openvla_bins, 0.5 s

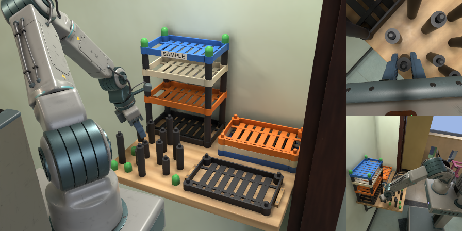R -110 57 1278, 34 76 56, 38 43 -82, 22. Base. Camera 1473, -3 -88 -47

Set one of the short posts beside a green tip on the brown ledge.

128 134 131 128 129 128 0 128 128 128
